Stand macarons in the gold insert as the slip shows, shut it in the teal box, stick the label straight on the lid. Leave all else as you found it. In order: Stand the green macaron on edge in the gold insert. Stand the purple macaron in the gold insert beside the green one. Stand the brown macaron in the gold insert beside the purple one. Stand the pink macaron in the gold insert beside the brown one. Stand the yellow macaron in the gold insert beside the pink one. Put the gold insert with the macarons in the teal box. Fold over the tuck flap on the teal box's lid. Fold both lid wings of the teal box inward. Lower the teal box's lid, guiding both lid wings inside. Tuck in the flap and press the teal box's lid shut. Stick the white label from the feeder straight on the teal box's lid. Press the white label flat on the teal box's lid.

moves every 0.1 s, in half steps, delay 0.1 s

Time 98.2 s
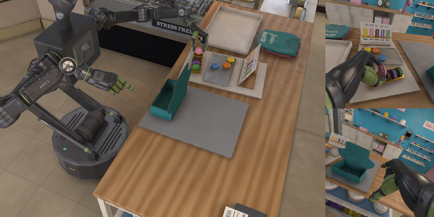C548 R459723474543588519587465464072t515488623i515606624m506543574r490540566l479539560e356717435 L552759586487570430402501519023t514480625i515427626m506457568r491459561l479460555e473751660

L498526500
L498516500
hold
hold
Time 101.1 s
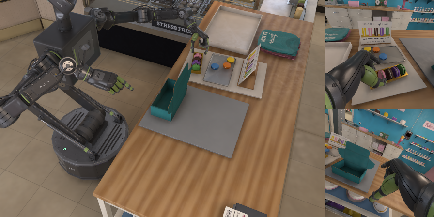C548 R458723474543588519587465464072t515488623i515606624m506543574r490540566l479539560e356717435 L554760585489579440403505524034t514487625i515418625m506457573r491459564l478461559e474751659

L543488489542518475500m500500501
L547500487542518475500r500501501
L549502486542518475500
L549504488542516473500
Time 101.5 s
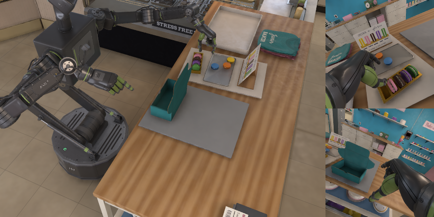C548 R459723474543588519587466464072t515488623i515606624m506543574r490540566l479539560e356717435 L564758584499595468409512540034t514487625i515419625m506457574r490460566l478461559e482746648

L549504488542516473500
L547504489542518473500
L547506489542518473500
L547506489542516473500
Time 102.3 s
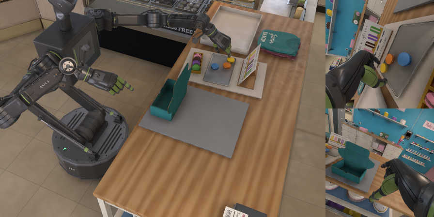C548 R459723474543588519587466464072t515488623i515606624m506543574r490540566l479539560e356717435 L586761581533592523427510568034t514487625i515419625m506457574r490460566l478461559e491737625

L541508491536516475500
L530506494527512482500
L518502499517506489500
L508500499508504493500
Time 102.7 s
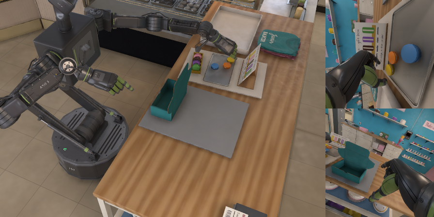C548 R459723474543588519587466464072t515488623i515606624m506543574r490540566l479539560e356717435 L596763580551575541437501577034t514487625i515419625m506457574r490460566l478461559e492736616

L502500500
L500500502500500500500
hold
hold
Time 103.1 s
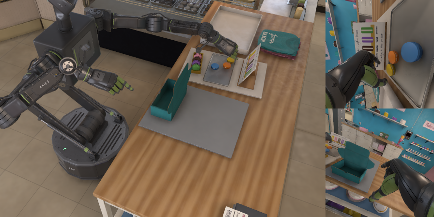C548 R459723474543588519587465464072t515488623i515606624m506543574r490540566l479539560e356717435 L597763580553573542438500578034t514487625i515419625m506457574r490460566l478461559e492736614

hold
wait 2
L496498502
hold
L498498502
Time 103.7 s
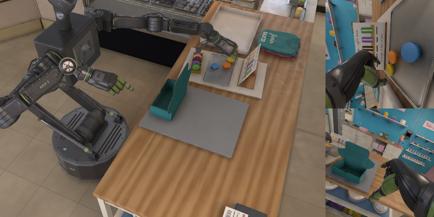C548 R459723474543588519587466464072t515488623i515606624m506543574r490540566l479539560e356717435 L597763580553573542438500578034t514487625i515419625m506457574r490460566l478461559e492736614

hold
hold
L498508502
L498520504
L498528504
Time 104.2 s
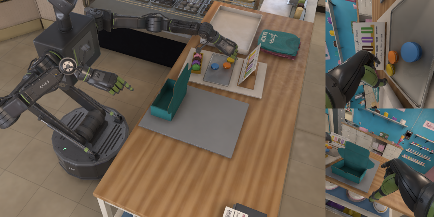C548 R459723474543588519587466464072t515488623i515606624m506543574r490540566l479539560e356717435 L597764580553573542438500578034t514487625i515419625m506457574r490460566l478461559e492736614

L498528502
L498524502
L498520502
L498510502e498500504
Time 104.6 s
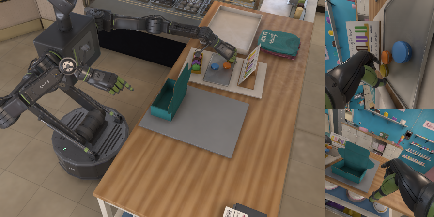C548 R459723474543588519587466464072t515488623i515606624m506543574r490540566l479539560e356717435 L597770581553573542437500578034t514487625i515419625m506457574r490460566l478461559e492740615

hold
hold
Lt500495500i500505500
hold
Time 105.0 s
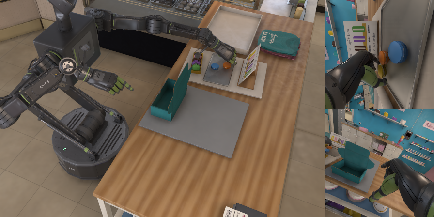C548 R459723474543588519587466464072t515488623i515606624m506543574r490540566l479539560e356717435 L597772581553573542438500578034t514487625i515419625m506457574r490460566l478461559e492740616

Li500505500
Lt500496500i500505500
Lt500496500i500505500
Lt500495500i500505500
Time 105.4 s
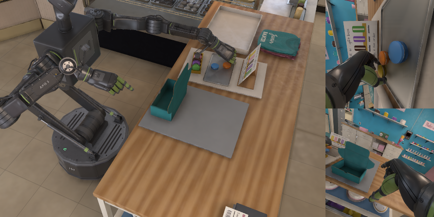C548 R459723474543588519587466464072t515488623i515606624m506543574r490540566l479539560e356717435 L597772581553573542438500578027t515482625i515424625m506457574r490460566l478461559e492740616

Lt500499500i500502500
Lt501496499i501504499m500500498r500500498l501500499
Lm500500497r500500497l501500498
Lt501494499i501506499m500500497r500500497l501500497
Lm500500497r500500497
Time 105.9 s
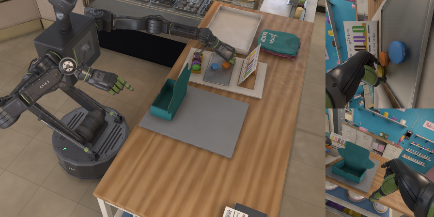C548 R459723474543588519587466464072t515488623i515606624m506543574r490540566l479539560e356717435 L597772581553573542438500578024t515480625i515427625m507457572r490460564l479461558e492740616

Lt500495499r500499498l500499498
Lm500500498
L498494502
L500474502492496505500
L498450504483492509500
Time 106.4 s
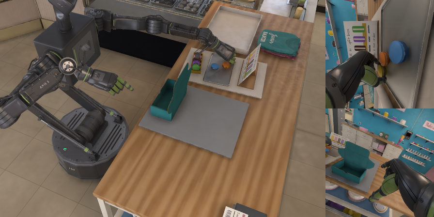C548 R459723474543588519587466464072t515488623i515606624m506543574r490540566l479539560e356717435 L597772581553573542438500578023t515480624i515427625m507457569r490459561l479460555e492740616

L488434505471490516500
L477434510464486523500
L467452516460484525500
L461474519460482525500
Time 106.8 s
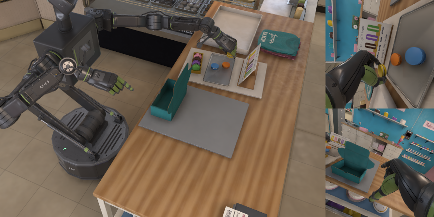C548 R459723474543588519587466464072t515488623i515606624m506543574r490540566l479539560e356717435 L594760581541586531431507572023t515480624i515427625m507457569r490459561l479460555e492733615

L455488521460482525500
L451492521458482525500
L450494524458482525500
L449494522460484525500e484520561
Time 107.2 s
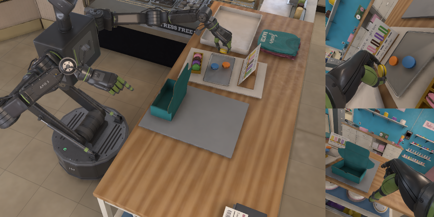C548 R459723474543588519587466464072t515488623i515606624m506543574r490540566l479539560e356717435 L584757584521598506420514559023t515480624i515427625m507457569r490459561l479460555e491735627

L449494522458484525500
L449496522458482525500
L449498522458482525500
L449496522458484525500
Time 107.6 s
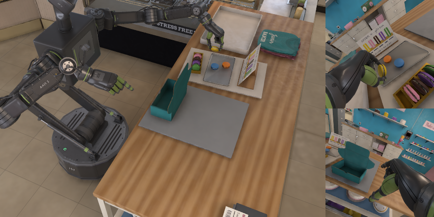C548 R459723474543588519587466464072t515488623i515606624m506543574r490540566l479539560e356717435 L573756588505597477411514544023t515480624i515427625m507457569r490459561l479460555e487741640

L449496522460484525500
L449498522460484525500
L449500520458484525500
L453504519462484525500
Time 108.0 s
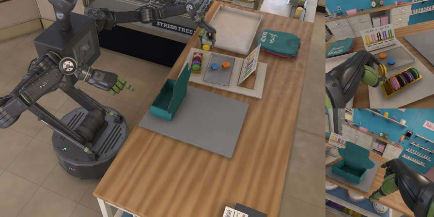C548 R459723474543588519587466464072t515488623i515606624m506543574r490540566l479539560e356717435 L562756591492585448404508528023t515480624i515427625m507457569r490459561l479460555e479747653

L463516515471488518500e461514547
L474528508483494511500
L486534503492498505500
L496530500
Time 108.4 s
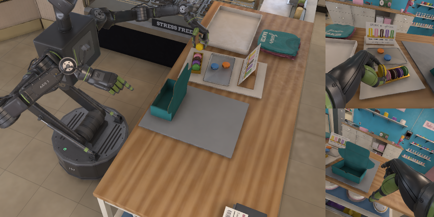C548 R458723474543588519587466464072t515488623i515606624m506543574r490540566l479539560e356717435 L553759593487570430402500518023t515480624i515427625m507457569r490459561l479460555e471751663

L500520500
L500508500
hold
hold
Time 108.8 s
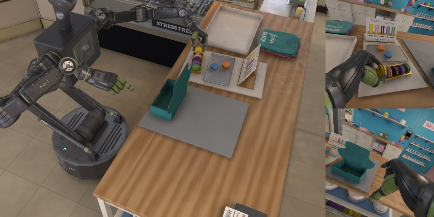C548 R459723474543588519587466464072t515488623i515606624m506543574r490540566l479539560e356717435 L553764593487569429402500518023t515480624i515427625m507457569r490459561l479460555e470753664

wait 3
L500498498
hold
hold
L498498498
hold
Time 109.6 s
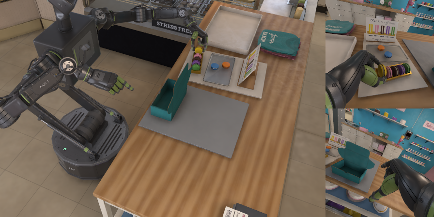C548 R459723474543588519587465464072t515488623i515606624m506543574r490540566l479539560e356717435 L553764593487570429402500518023t515480624i515427625m507457569r490459561l479460555e470753663

L498500500
L500510500
L500520500
L500524500
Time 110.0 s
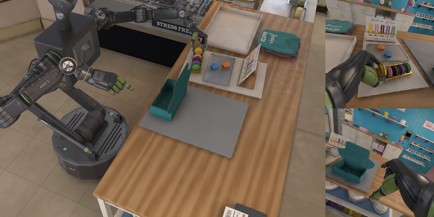C548 R459723474543588519587465464072t515488623i515606624m506543574r490540566l479539560e356717435 L553765593487570429402500518023t515480624i515427625m507457569r490459561l479460555e470753663

L500520500t501496500i500504500r500500499
L500512500t500499500i500501500r500500499
Lt500501500i500499500r500500501
Lt500503500i500496500r500500501
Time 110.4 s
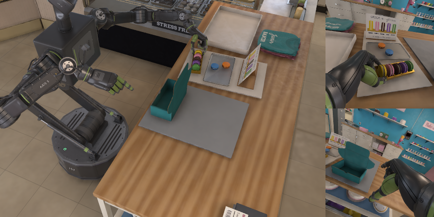C548 R459723474543588519587465464072t515488623i515606624m506543574r490540566l479539560e356717435 L553769593487569429402501518024t515481625i515427625m507457569r490459561l479460555e469755663

L498502498
hold
Lm500500501
hold
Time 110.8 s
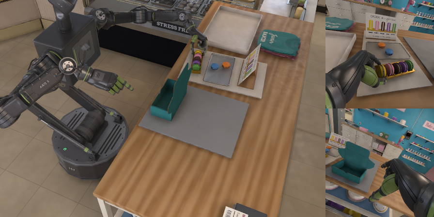C548 R459723474543588519587465464072t515488623i515606624m506543574r490540566l479539560e356717435 L553769593487570429402500518028t515483624i516424625m507457569r490459562l479460555e469755664

Lt500501500i500498500
hold
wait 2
L500482498510500499500t500506500i500495500m500500501r500500501l500500501
L500466496520500497500t500510500i500491500m500500503r500500502l500500502
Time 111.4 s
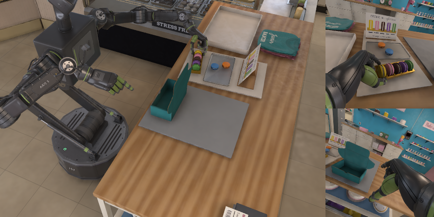C548 R459723474543588519587465464072t515488623i515606624m506543574r490540566l479539560e356717435 L553769593487570430402500518030t515484624i516422625m507457569r490459562l479460555e469755663

L497458490528500494500t500508500m500500503
L495460484532500494500m500500503r500500502l500500502
L494470478534500494500r500500502
L494484476534500494500i499499500r500500502
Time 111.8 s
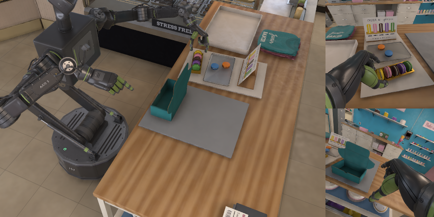C548 R459723474543588519587465464072t515488623i515606624m506543574r490540566l479539560e356717435 L553762591490584446402500518043t515493625i516414625m507457573r490460564l478460558e473750661

L494492470534500494500m500500501l500501501
L494496466534500494500
L491498465536500493500l501501501
L492500467534500494500
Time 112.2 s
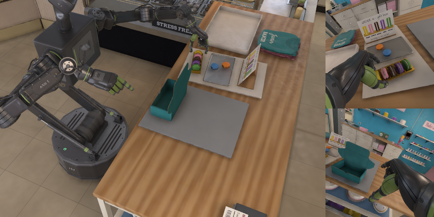C548 R459723474543588519587466464072t515488623i515606624m506543574r490540566l479539560e356717435 L552761586494595469402500518044t515494624i515413625m506457574r490460566l478461559e479746654

L492500467534500494500
L492500467534500494500
L494498472526500496500
L497498482518500497500
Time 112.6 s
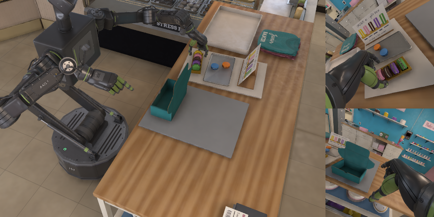C548 R459723474543588519587466464072t515488623i515606624m506543574r490540566l479539560e356717435 L551762580498600491402500518044t515494624i515413625m506457574r490460566l479461559e484744645

L497498492510500497500
hold
hold
hold
hold
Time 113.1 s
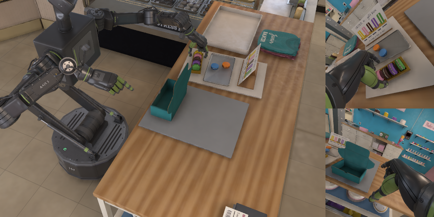C548 R459723474543588519587466464072t515488623i515606624m506543574r490540566l479539560e356717435 L551762578500600500402500518044t515494624i515413625m506457574r490460566l479461559e486743641

L498512502
L498526502
L500532502
L500530504
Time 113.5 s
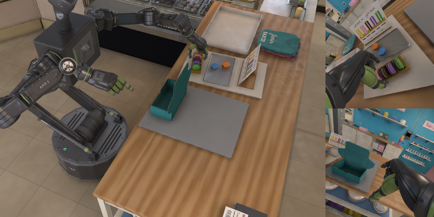C548 R459723474543588519587466464072t515488623i515606624m506543574r490540566l479539560e356717435 L551765578500600500402500518044t515494624i515413625m506457574r490460566l479461559e486744641

L500528504e495506510
L498524502
L498512500
hold
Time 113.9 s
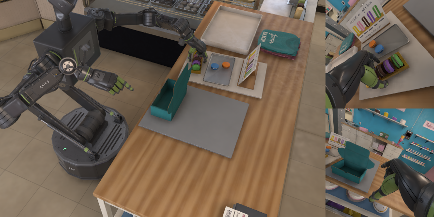C548 R459723474543588519587466464072t515488623i515606624m506543574r490540566l479539560e356717435 L551772578500600500402500518044t515494624i515413625m506457574r490460566l479461559e485746643

hold
Lt500496500i500505500
hold
Lt500496500i500505500
Lt500496500i500505500
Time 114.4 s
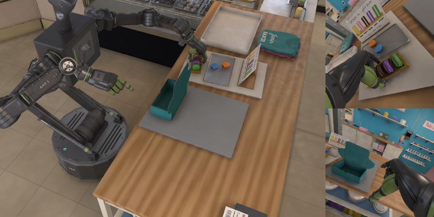C548 R459723474543588519587466464072t515488623i515606624m506543574r490540566l479539560e356717435 L551772578500600500402500518039t515491624i515417625m506457574r490460566l479461559e485746643

Li500505500
Lt500497500i500505500
Lt500498500i501503500
Lt500493499i501507499m500500498r500500498l500500498
Lt501489499i502511499m500500497r500500497
Li501511499m500500497l501500497
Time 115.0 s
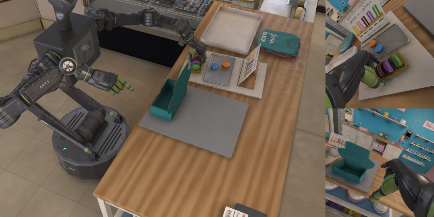C548 R459723474543588519587466464072t515488623i515606624m506543574r490540566l479539560e356717435 L551772578500600500402500518034t515488624i515421625m507457573r490460565l479461558e485746643

Lt501487499i501513499m500500497r500500497
Lm500500497r500500497l501499498
Lm500500497r500500497l500500498
hold
